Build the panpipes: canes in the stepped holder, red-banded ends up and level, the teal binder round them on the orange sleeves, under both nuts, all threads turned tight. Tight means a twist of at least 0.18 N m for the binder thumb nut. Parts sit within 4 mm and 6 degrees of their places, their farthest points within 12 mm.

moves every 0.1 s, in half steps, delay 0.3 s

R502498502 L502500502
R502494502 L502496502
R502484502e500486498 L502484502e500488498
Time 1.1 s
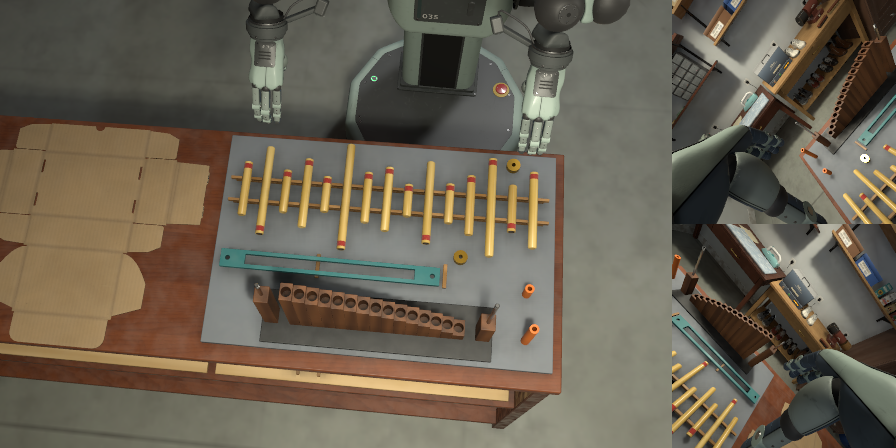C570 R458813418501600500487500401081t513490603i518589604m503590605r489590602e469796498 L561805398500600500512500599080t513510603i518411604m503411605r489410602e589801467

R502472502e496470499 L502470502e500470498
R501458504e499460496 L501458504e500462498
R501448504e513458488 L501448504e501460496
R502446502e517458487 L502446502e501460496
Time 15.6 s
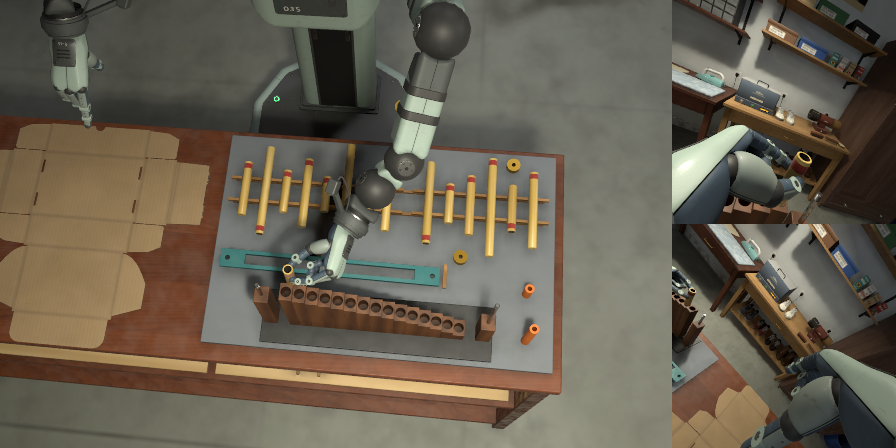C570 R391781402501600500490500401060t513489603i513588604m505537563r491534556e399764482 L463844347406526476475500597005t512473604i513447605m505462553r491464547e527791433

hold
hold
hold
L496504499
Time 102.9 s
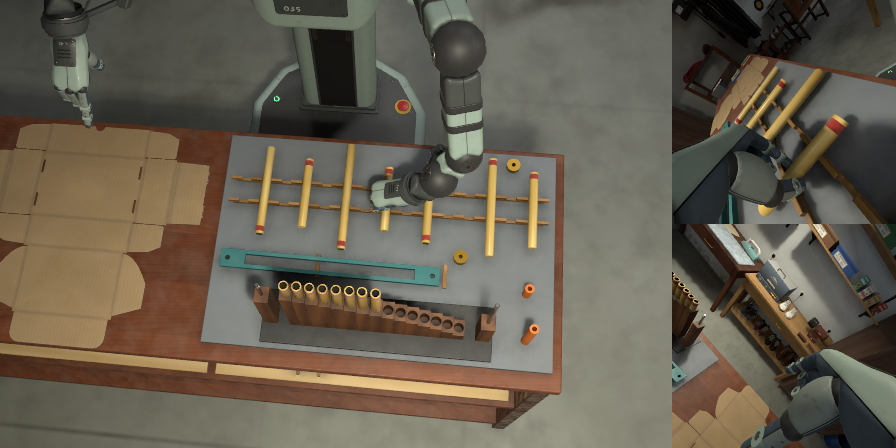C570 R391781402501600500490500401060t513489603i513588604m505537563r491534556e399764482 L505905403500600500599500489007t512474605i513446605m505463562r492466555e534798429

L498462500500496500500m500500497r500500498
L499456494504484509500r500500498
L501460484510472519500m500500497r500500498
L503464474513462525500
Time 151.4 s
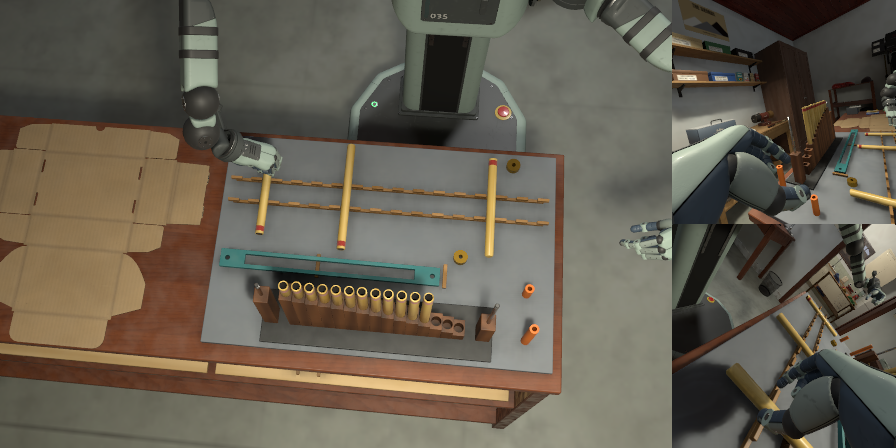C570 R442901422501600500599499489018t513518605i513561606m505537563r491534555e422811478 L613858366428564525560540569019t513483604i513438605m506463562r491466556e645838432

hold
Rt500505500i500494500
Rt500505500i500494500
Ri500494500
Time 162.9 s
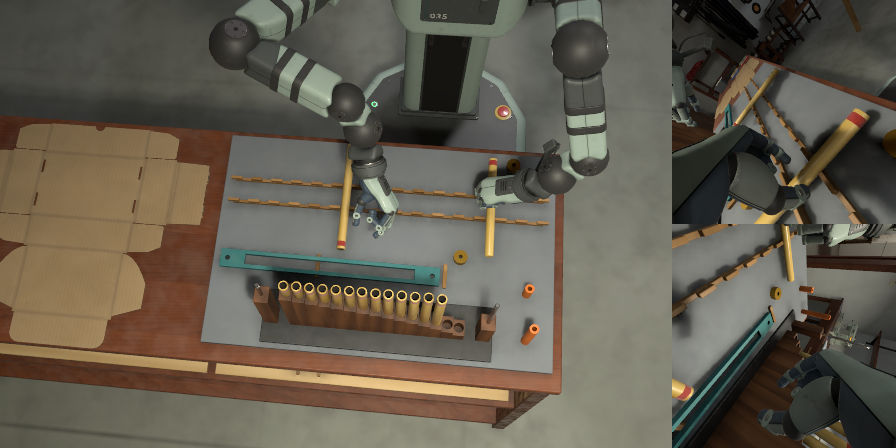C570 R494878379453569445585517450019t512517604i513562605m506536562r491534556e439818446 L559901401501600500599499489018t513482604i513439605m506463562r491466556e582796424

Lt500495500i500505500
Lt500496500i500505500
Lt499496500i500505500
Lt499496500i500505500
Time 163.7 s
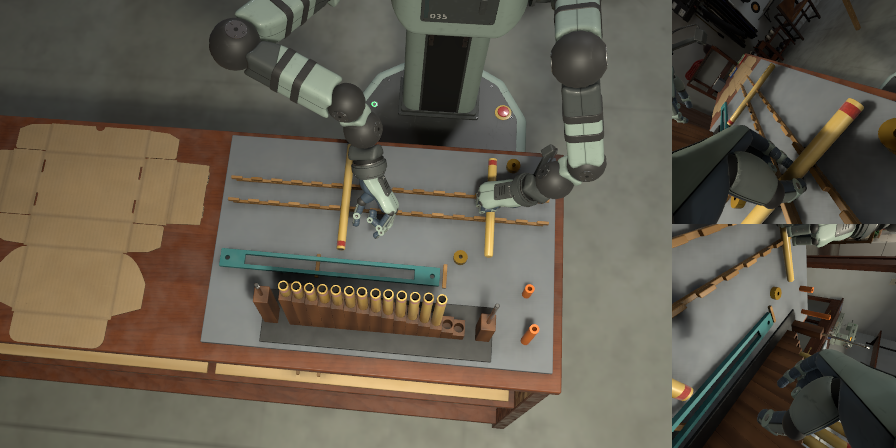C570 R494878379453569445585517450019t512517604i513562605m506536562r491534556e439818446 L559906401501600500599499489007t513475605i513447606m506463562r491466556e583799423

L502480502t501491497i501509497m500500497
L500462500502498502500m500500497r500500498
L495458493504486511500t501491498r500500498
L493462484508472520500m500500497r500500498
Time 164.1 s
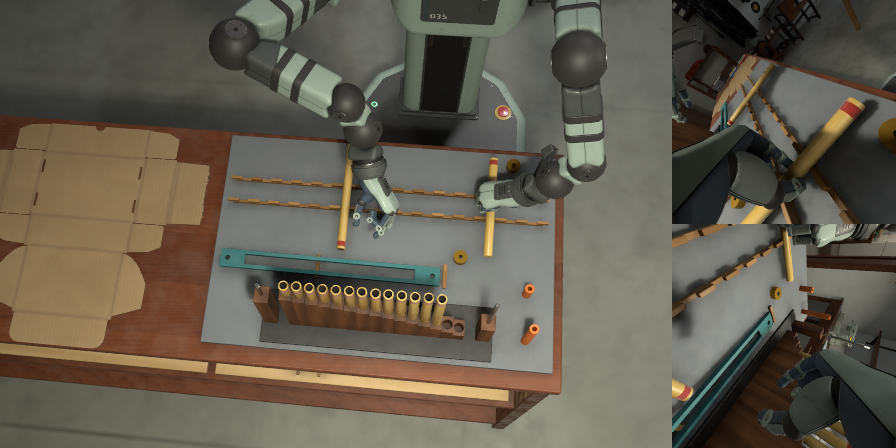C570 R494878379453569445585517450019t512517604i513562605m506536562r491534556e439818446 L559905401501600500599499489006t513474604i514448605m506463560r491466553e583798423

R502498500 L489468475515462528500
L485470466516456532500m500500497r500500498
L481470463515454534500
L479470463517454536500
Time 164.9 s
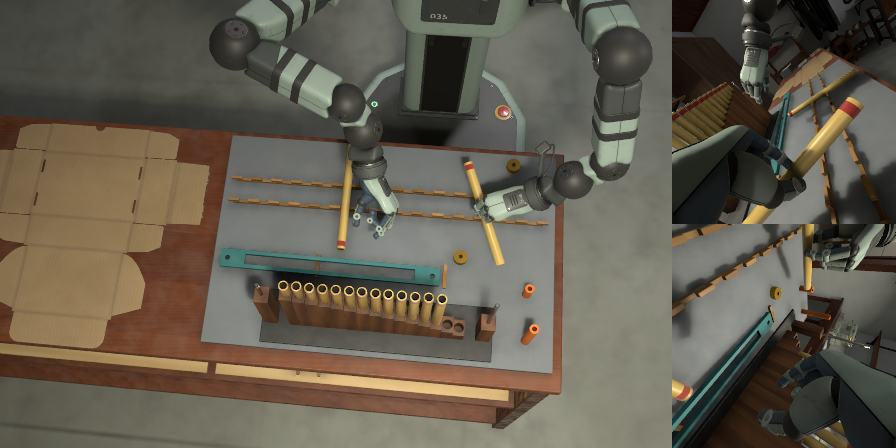C570 R494878379453569445585517450019t512517604i513562605m506536562r491534556e439818446 L553891391466594509589529536006t513474604i513448605m506463554r491466549e600797422

L481468453519458537500r500499499
L481468455520460539500
L481468455520460541500
L483470455520460539500
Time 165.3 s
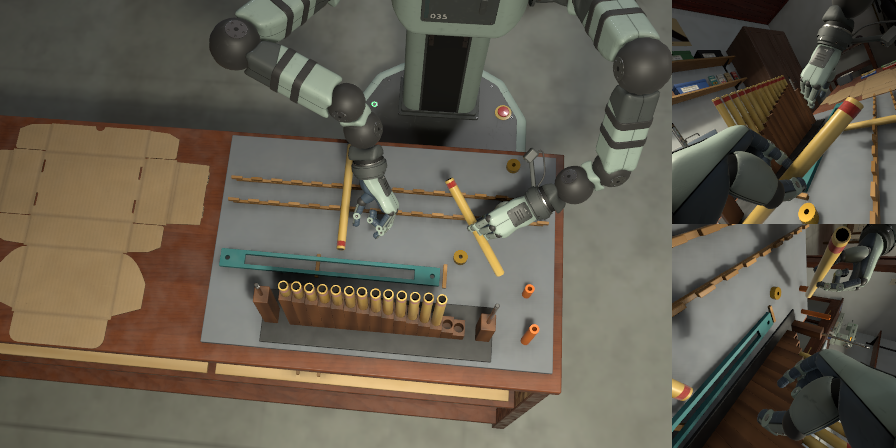C570 R494878379453569445585517450019t512517604i513562605m506536562r491534556e439818446 L547884381439579505561544566006t513474604i513448605m506462553r491465548e609803421

L485470456520462539500
L485470456520462541500
L485470456520462543500
L484472458518464543500
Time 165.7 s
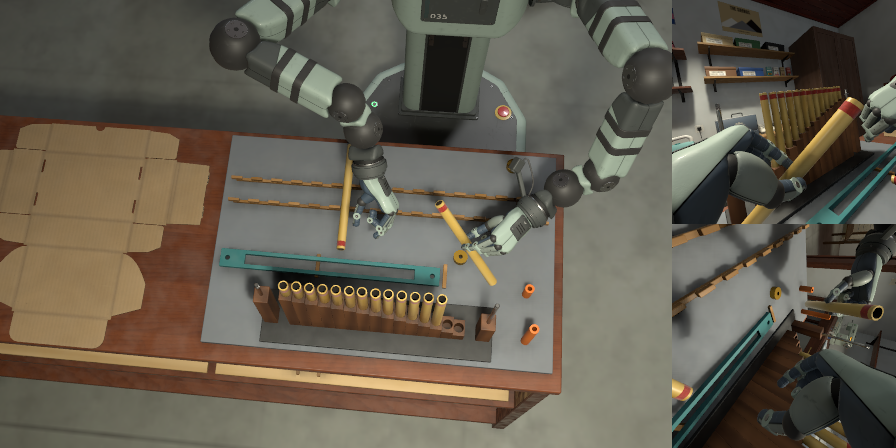C570 R494878379453569445585517450019t512517604i513562605m506536562r491534556e439818446 L542876370418557494524544586006t513474604i513448605m506462553r491464547e614809419

L486472460518464541500
L488474461520464543500
L489478463518464543500
L489482465516464540500
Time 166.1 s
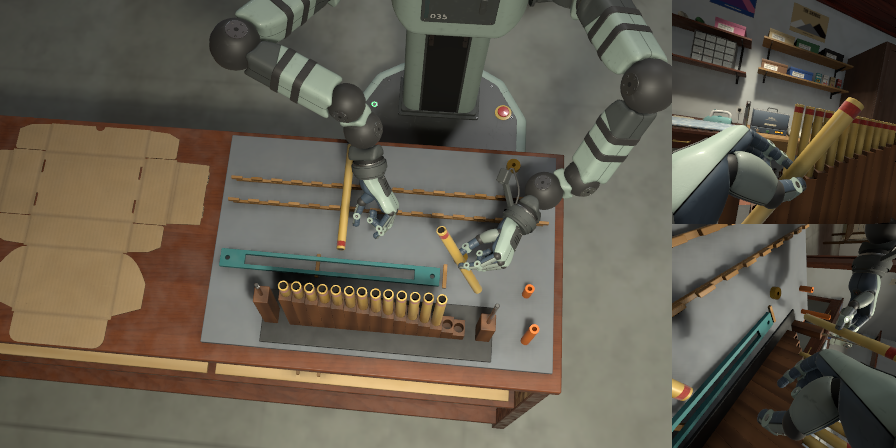C570 R494878379453569445585517450019t512517604i513562605m506536562r491534556e439818446 L539869359408531476486532594006t513474604i513448605m506462553r491464547e614815418

L489490463513472533500
L494498462508482522500
L496504460504492511500
L497506467502498502500
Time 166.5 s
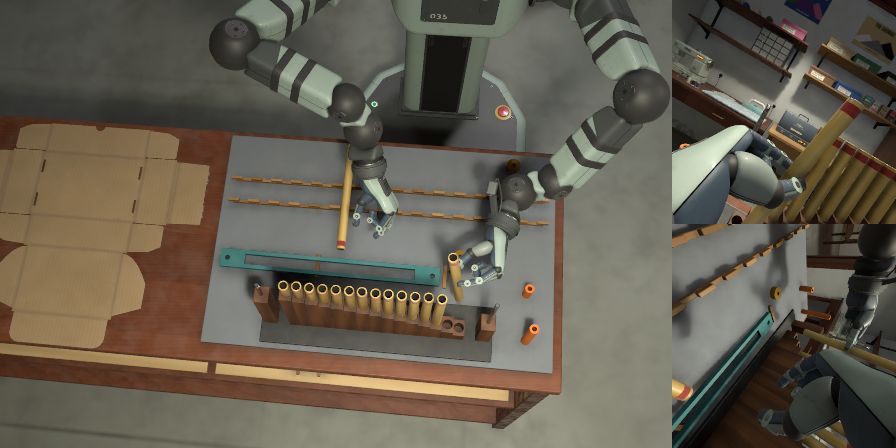C570 R494878379453569445585517450019t512517604i513562605m506536562r491534556e439818446 L536864349412507453454509588006t513474604i513448605m506462553r491464547e612820416

L500504482
hold
hold
hold
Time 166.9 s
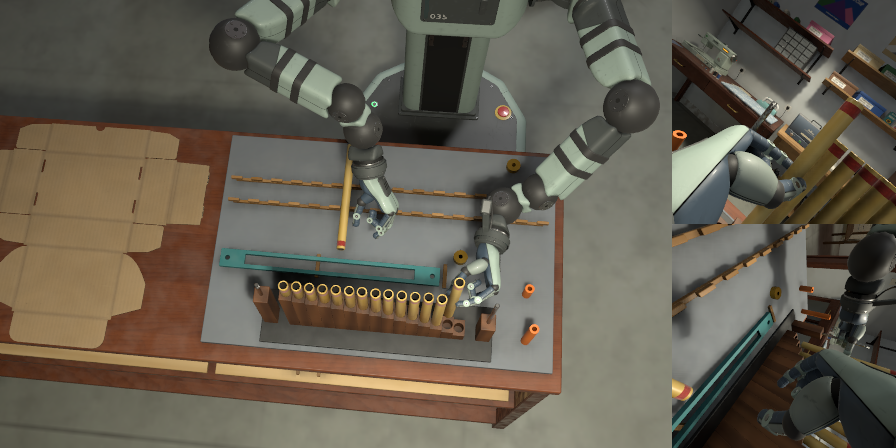C570 R494878379453569445585517450019t512517604i513562605m506536562r491534556e439818446 L535864340416500446446500584006t513474604i513449605m506462553r491464547e609826415

hold
hold
hold
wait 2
L501500496
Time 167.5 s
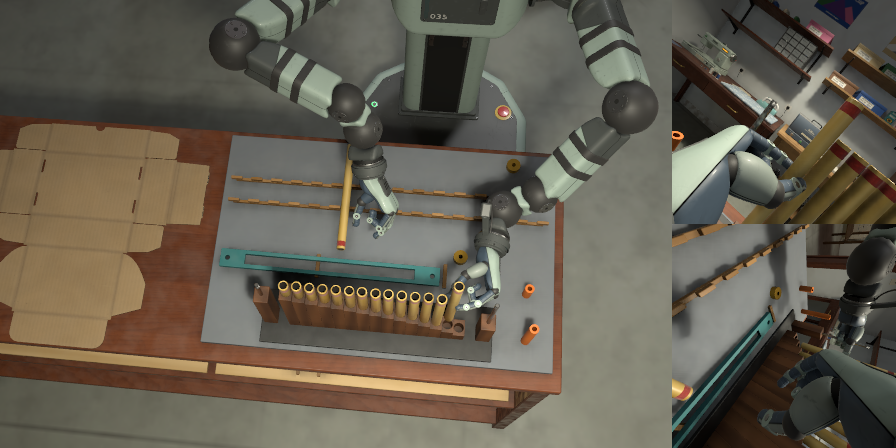C570 R494878379453569445585517450019t512517604i513562605m506536562r491534556e439818446 L535864339416500446446500584006t513474604i513449605m506462553r491464547e609826415

L500502492
L498504491
L497504493500500498500
L499504494
L501502496
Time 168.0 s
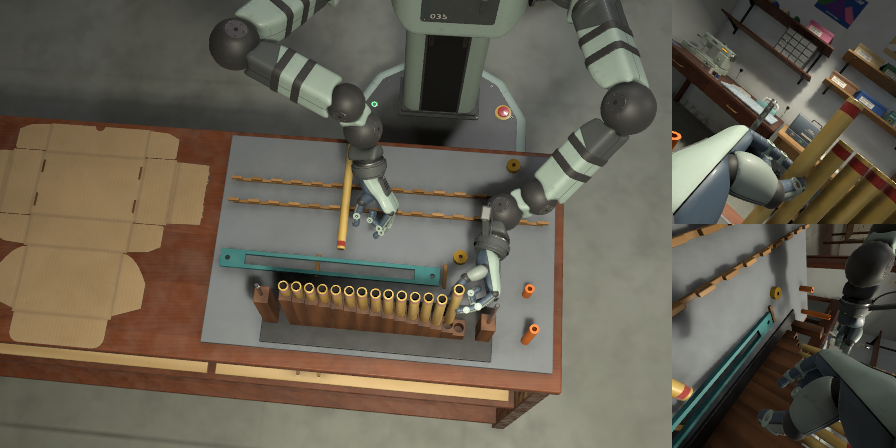C570 R494878379453569445585517450019t512517604i513562605m506536562r491534556e439818446 L535865338416500446446501584006t513474604i513449605m506462553r491464547e609827414

L500504500
L502508502
L502512502
L502512502
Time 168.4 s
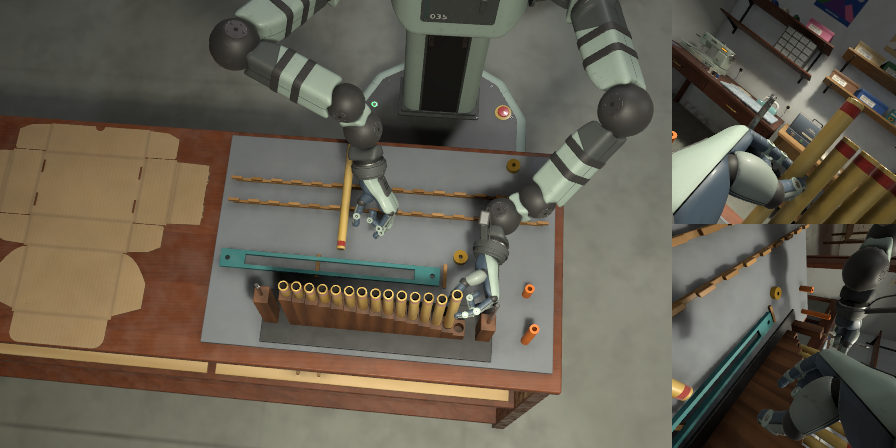C570 R494878379453569445585517450019t512517604i513562605m506536562r491534556e439818446 L534866336416501446446501584006t513474604i513449605m506462553r491464547e608828414

hold
hold
hold
R496504511509496496500t500501500i500499500 L500510502
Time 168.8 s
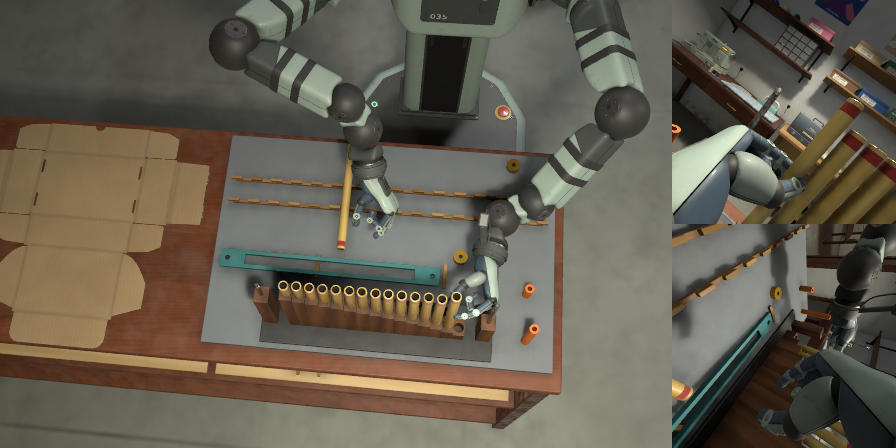C570 R494878379453569445585517450019t512517604i513562605m506536562r491534556e439818446 L534869336416501446446501584006t513474604i513449605m506462553r491464547e607830414

R491510523518492492500 L500522502
R483518533530488486500 L499526504
R478524544539484482500 L501522504t501493498i501506499
R475526552543480478500 L502512502500500502500t500497499i500502499
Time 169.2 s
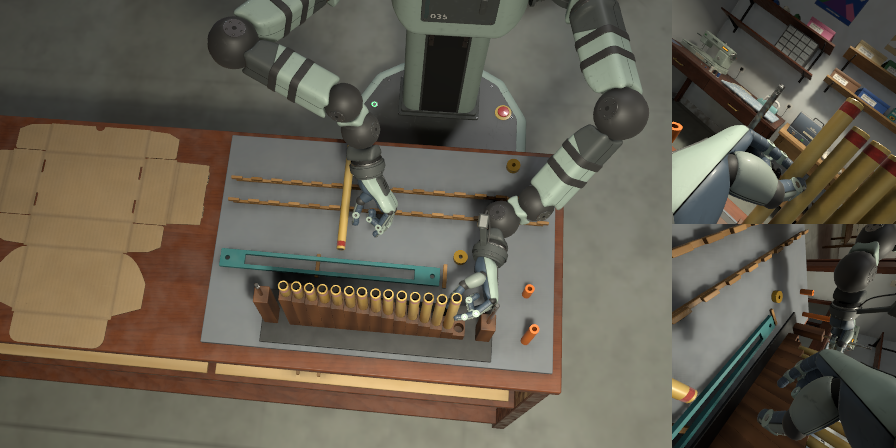C570 R494879381456573448586518452019t512518604i513561605m506536562r491534556e438818447 L534871336416501446446501584006t513474604i513449605m506462553r491464547e606830414

R472526555546478475500 Lt500501500i500500499
R472528557545478473500 L502500502i500500499
R473530558543480472500e483526521 Lt500501500i500499500
R478534548540482474500e488528508 Lt500501500
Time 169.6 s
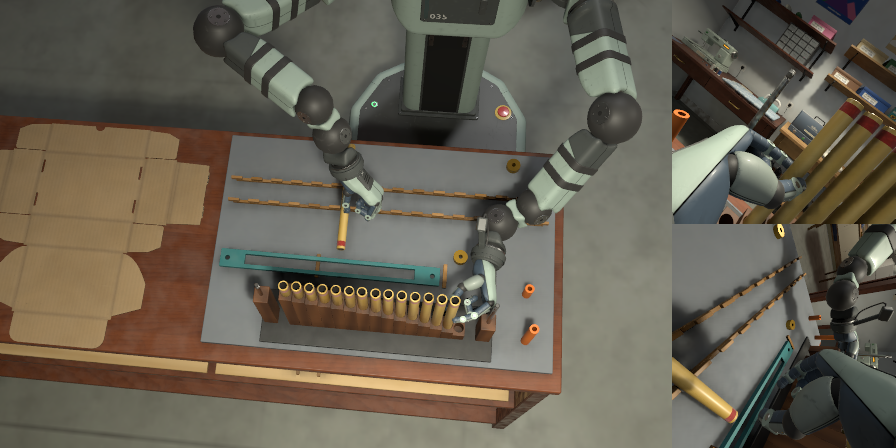C570 R489885391473591467594516469018t513518604i513561605m506536562r491534556e431820455 L534875336416500446446500584007t513474604i513448605m506462553r491464547e605834413

R484536537534484476500 Lt500503500i500497500
R493538523519490486500 Lt500504500i500496500
R500536510 Lm500501502r500501502
R501522504 Lm500500505r500501504
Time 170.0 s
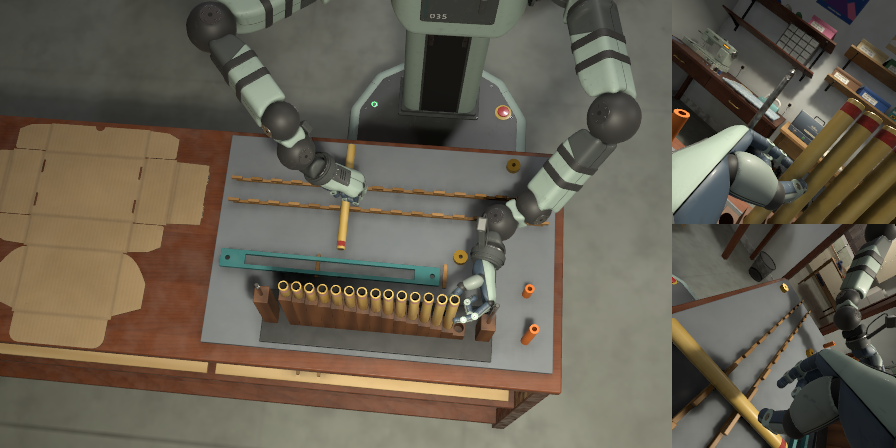C570 R484893403496600494599503487018t513518604i513561605m506536562r491534556e427825460 L534875336416501446446500584009t513476605i513446605m506462553r491464547e605834414

Li500499500m500500506r500502505
Li500499500m500500505r500501505
L505498503t500502500i500498500m499500504r500501505
L520496512t500503500i500496500m499500502
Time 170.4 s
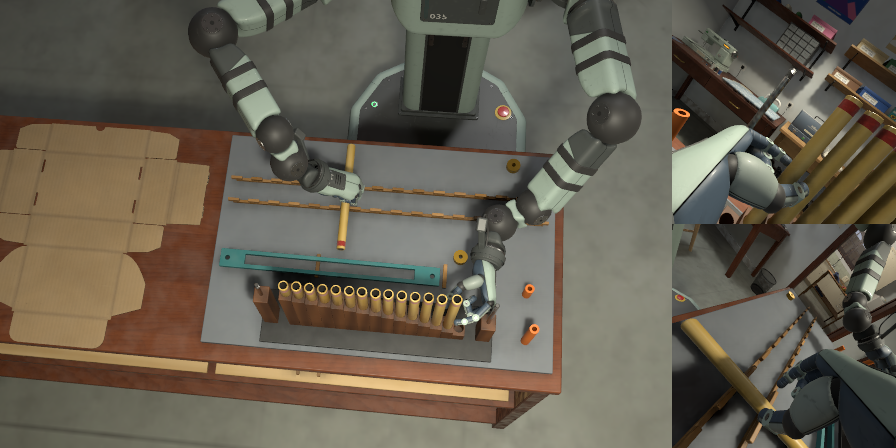C570 R483899405501600500599499490018t513518604i513561605m506536562r491534556e427828459 L534875336416501446446500584014t513480605i513443605m506463556r491465549e605834413

L534494524500500498500m500500502
L543496540503506495500
L548498551505514487500
L566500557505520477500m500500501
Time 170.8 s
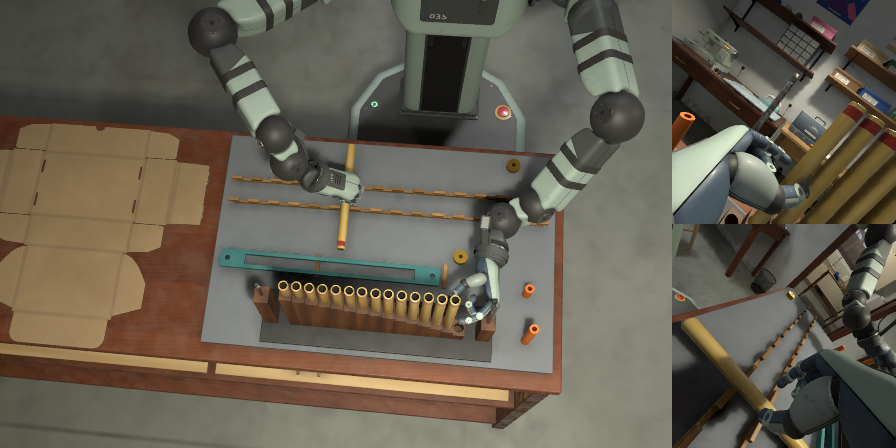C570 R483899405501600500599499489018t513518604i513561605m506536562r491534556e427828459 L537874338416501446446501584018t513482604i513440605m505463560r492467555e606833414

L588504559507522469500
L605504557507522467500
L614504551507518467500
L619504548507516467500
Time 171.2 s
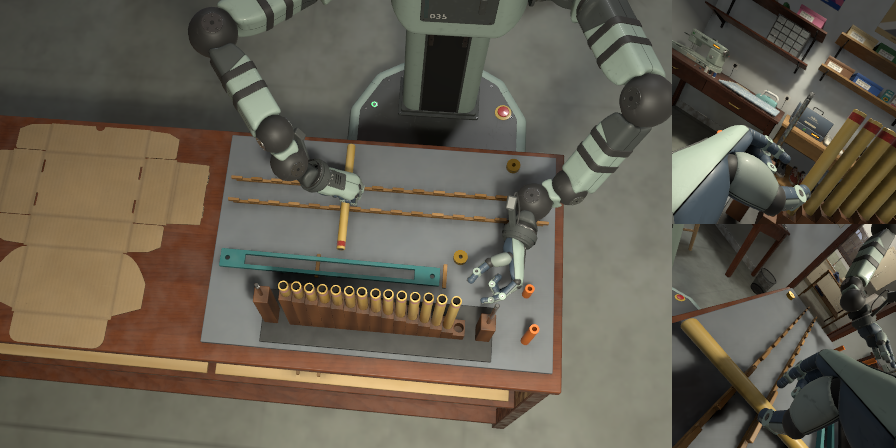C570 R483899405501600500599499489018t513518604i513561605m506536562r491534556e427828459 L549875349411515456456504590019t513483604i513438605m505463561r491466555e617824416

L615504547507514469500
L605502545504510472500
L590500539503508476500
L566500528504506482500
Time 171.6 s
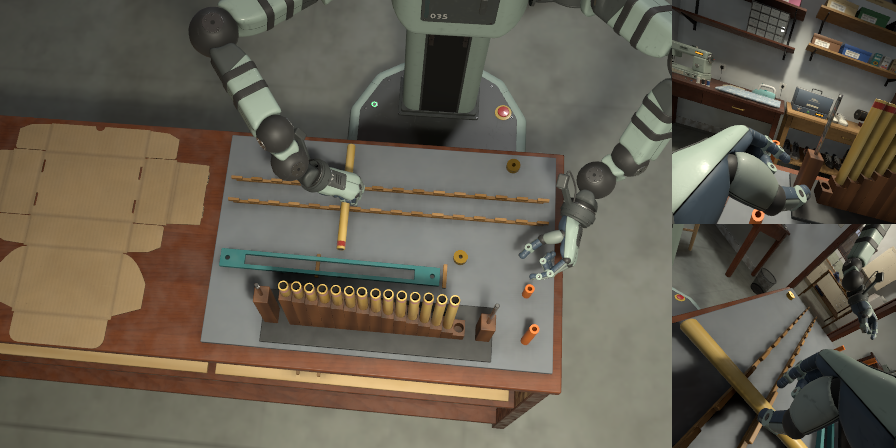C570 R484899405501600500599499489018t513518604i513561605m506536562r491534556e427828459 L574877360413539469470508595019t513483604i513438605m505463562r491466555e634811427

L541500519502504488500
L519500508501502494500
hold
L500498502
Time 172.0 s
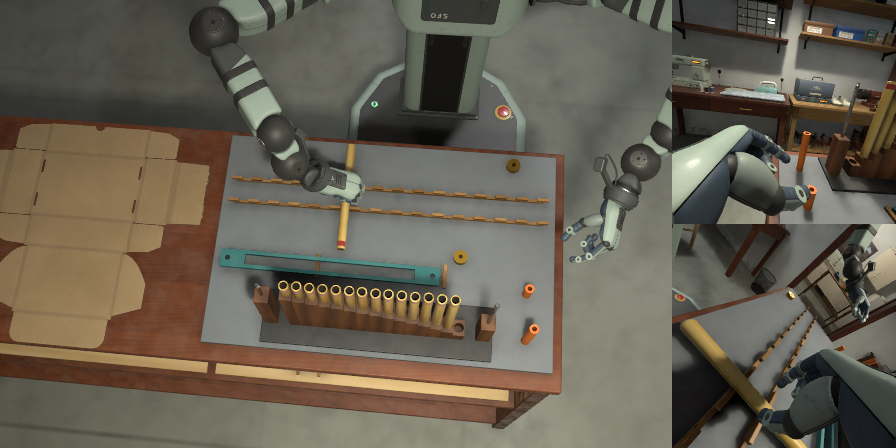C570 R484899405500600500599499489018t513518604i513561605m506536562r491534556e427828459 L592878368419553475476510597019t513483604i513438605m505463562r491466555e643803438

hold
R502500502
R498512500502500500500
R496526497
R498530498
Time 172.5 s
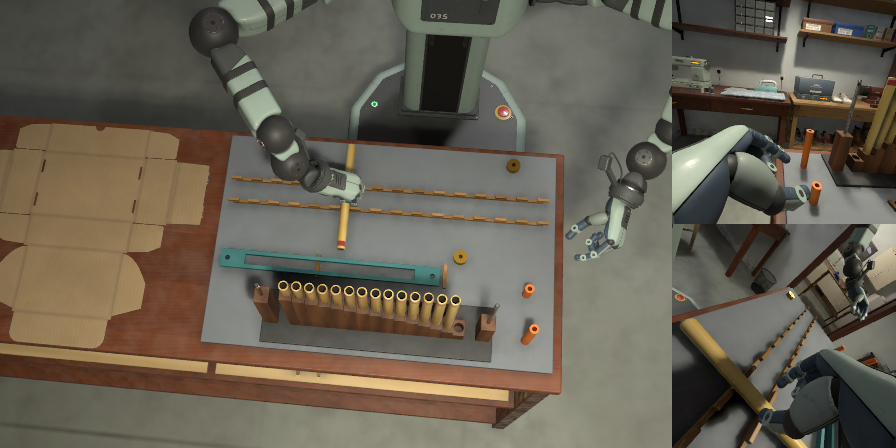C570 R484899405500600500599499489018t513518604i513561605m506536562r491534556e427828459 L593878368420554475477510597019t513483604i513438605m505463562r491466555e644802440

R500528500t500501500i500499500
R500516502500502500500t500505500i500495500
hold
Rt500504500i500495500
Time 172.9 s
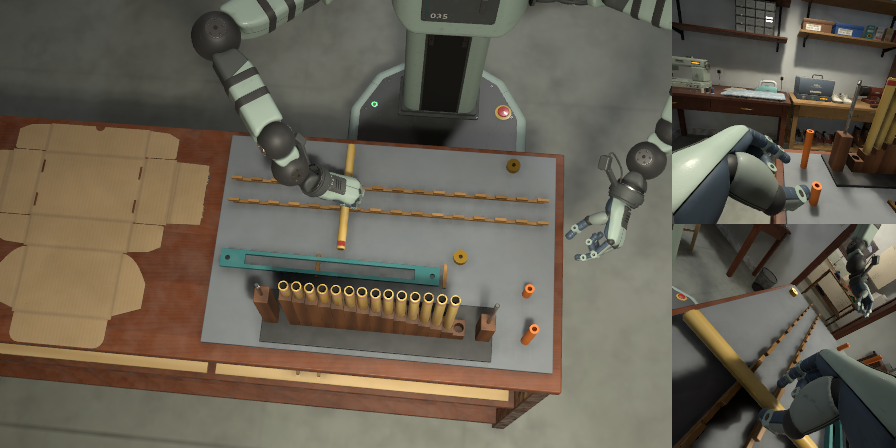C570 R483904404500600501599500490018t513518604i513561605m506536562r491534556e428830458 L593878368420554475477510597019t513483604i513438605m505463562r491466555e644802440

Rt500504500i500495500
Rt500504500i500495500
Rt500504500i500495500
Rt500499500i500495500
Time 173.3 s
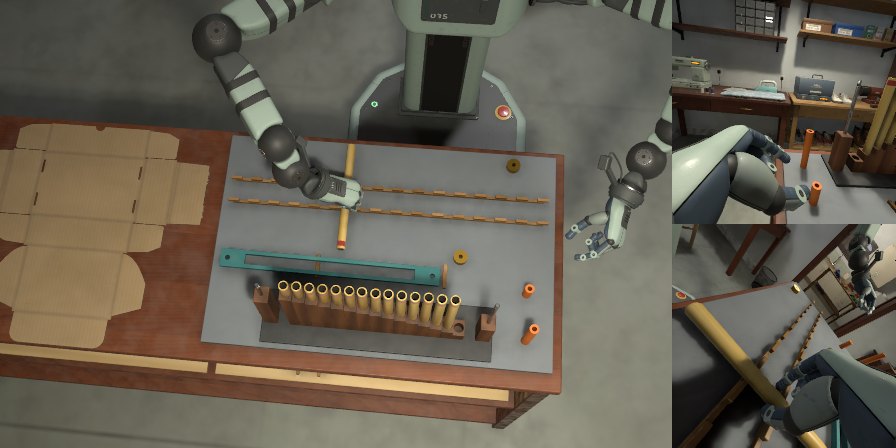C570 R483906404500600501599500489011t513523604i513556605m506536562r491534556e428831457 L593878368420554475477510597019t513483604i513438605m505463562r491466555e644802440

Rt500503499i500497499
Rt500508498i501493498m500500498r500500498
R500496502t501511497i502492497m500500497
R500480502i501492497r500500497
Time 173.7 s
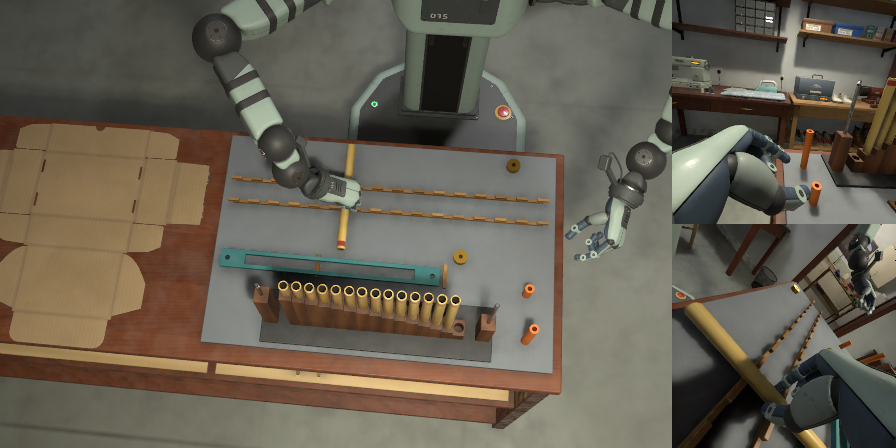C570 R483906404500600501599500489007t513524605i513552606m506536562r491534556e428831457 L593878368420554475477510597019t513483604i513438605m505463562r491466555e644802440

R502462498498500502500t501510497i501491497m500500497
R515452489491500506500m500500497r500500498
R530450476481502510500r500500498
R550446455470504516500m500500497r500500498e518482475
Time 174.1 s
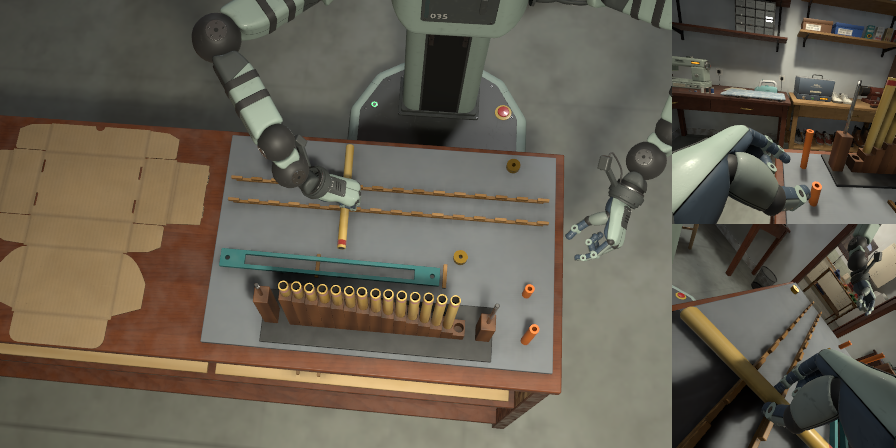C570 R483904404500600501599500489006t513525604i513551605m506536560r491534553e428830458 L593878368420554475477510597019t513483604i513438605m505463562r491466555e644802440

R568444439459506520500
R580446431455508521500m500500497r500500498
R585446428451508520500
R589448427449508520500
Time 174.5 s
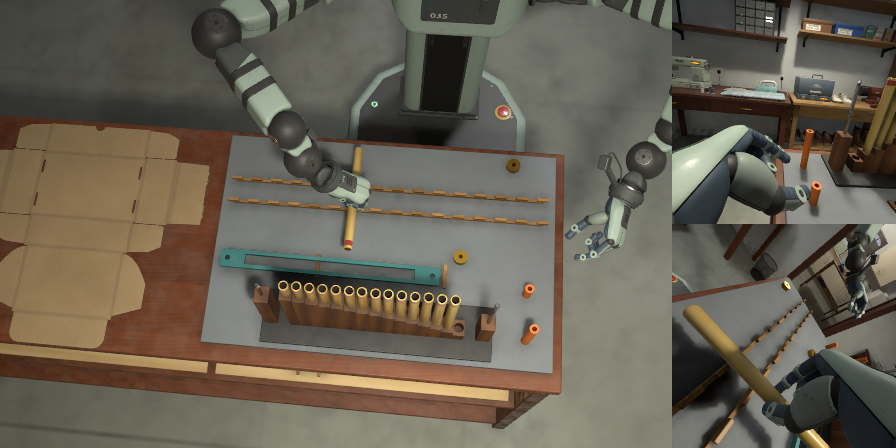C570 R489893397493599487599506487005t513526604i513551605m506537556r491534551e429825456 L593878369420554475477510597019t513483604i513438605m505463562r491466555e644802440

R589454427447510519500m500501499r500501498e579482437
R589458429443510517500
R586464432443510517500
R581468435443510517500
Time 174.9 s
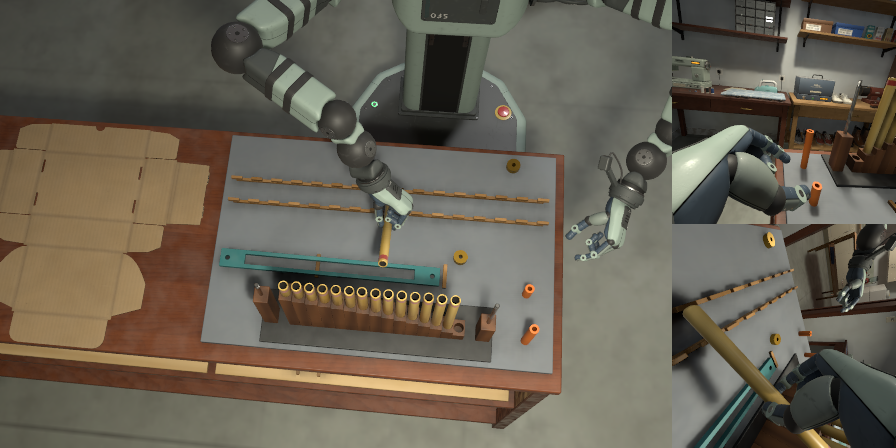C570 R507881380476586454596515477005t513526604i513551605m506537554r491534549e442818443 L593878368420554475477510597019t513483604i513438605m505463562r491466555e644802440

R576474438443512517500r500501499
R572478442444514515500e604518463
R565480442444516515500e606524471
R554484446446518513500
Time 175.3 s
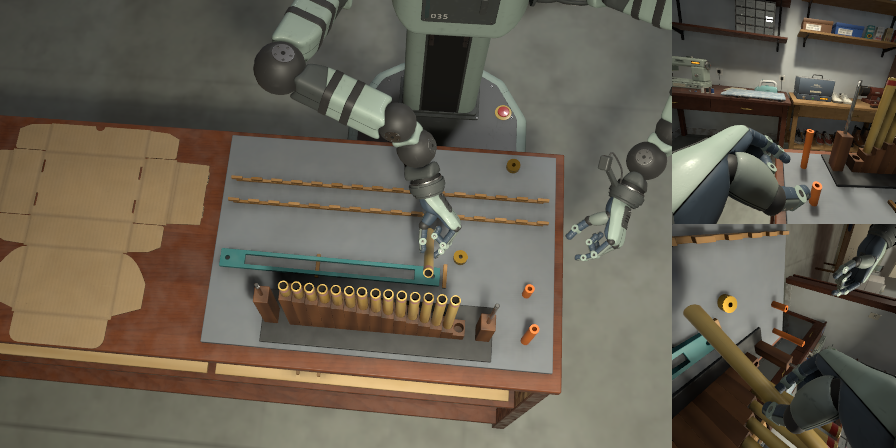C570 R526872363461556427592515463006t513526604i513551605m506538553r491535548e462816431 L593878368420554475477510597019t513483604i513438605m505463562r491466555e644802440

R541490451450518512500
R515496456463512509500
R492500460478506506500
R477502462489504502500
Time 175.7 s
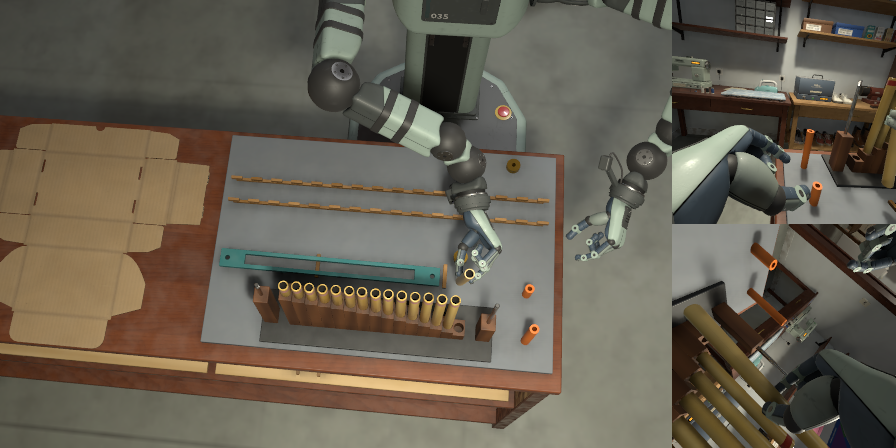C570 R540866350448518417585506448006t513526604i513551605m506538553r491536547e485820425 L593878368420554475477510597019t513483604i513438605m505463562r491466555e644802440

R476504470
R485502485
R495500497
hold
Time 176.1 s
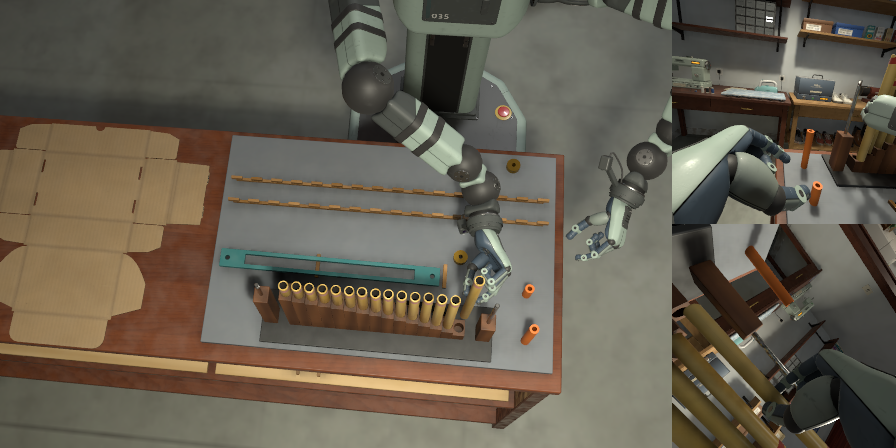C570 R541866340442500419581500442006t513526604i513551605m506538553r491536547e497822425 L593878368420554475477510597019t513483604i513438605m505463562r491466555e644802440

hold
hold
hold
R495498503
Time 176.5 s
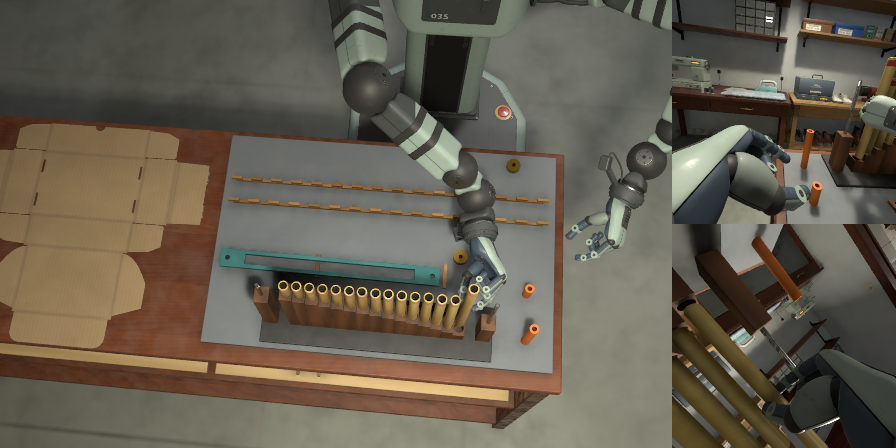C570 R539866338442500419581500442006t513526604i513551605m506538553r491536547e497822425 L593878368420554475477510597019t513483604i513438605m505463562r491466555e644802440

R495498503
R495498503
hold
hold
hold
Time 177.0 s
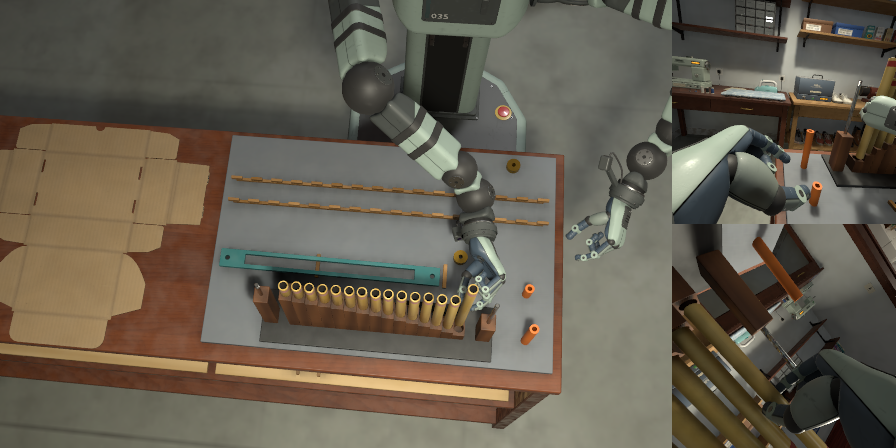C570 R539866338442500419581500442006t513526604i513551605m506538553r491536547e497822425 L593878368420554475477510597019t513483604i513438605m505463562r491466555e644802440

R496500497
R497500493502500498500
R497500493
R497500493
R497500495
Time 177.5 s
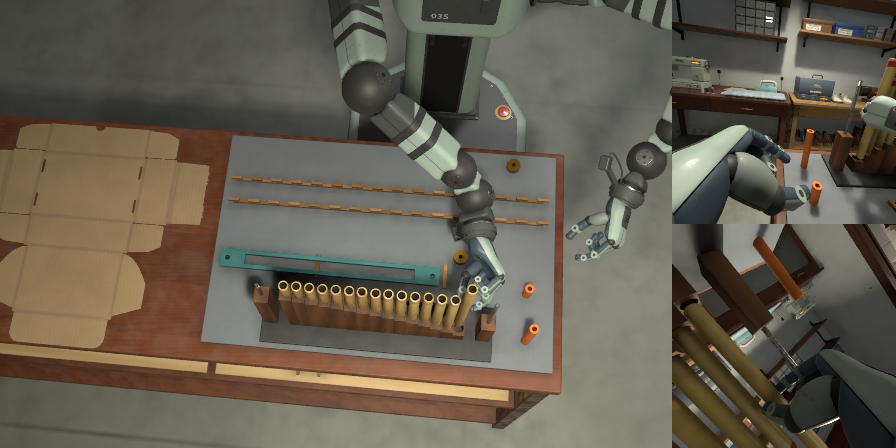C570 R539866338441500419581500441006t513526604i513551605m506538553r491536547e497822425 L593878368420554475477510597019t513483604i513438605m505463562r491466555e644802440

R498500498500500498500
R498502502
R499506504
R497510504
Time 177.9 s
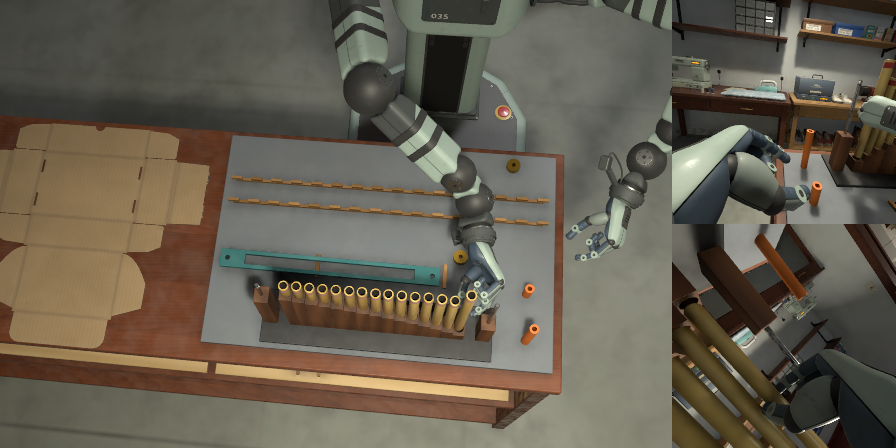C570 R538867336441501419581500441006t513526604i513551605m506538553r491536547e497822425 L593878368420554475477510597019t513483604i513438605m505463562r491466555e644802440

R498512502
R498508502
hold
hold
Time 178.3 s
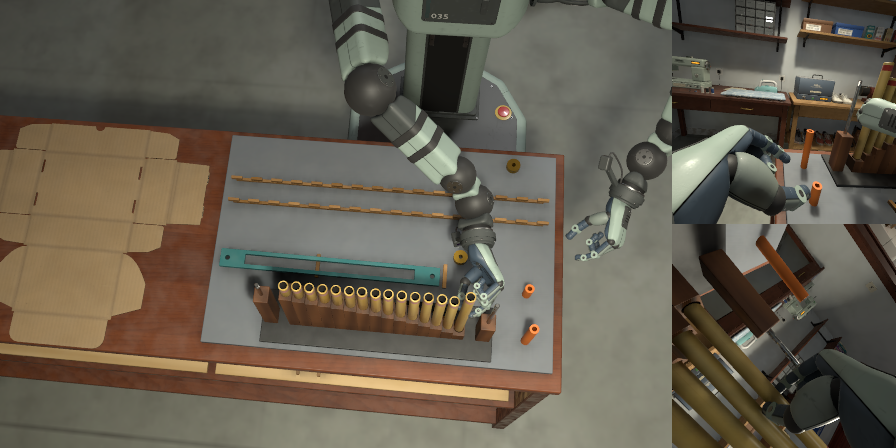C570 R538869336441502419581499441006t513526604i513551605m506538553r491536547e498823425 L593878368420554475477510597019t513483604i513438605m505463562r491466555e644802440

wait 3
R500496502
hold
hold
R497498504
hold
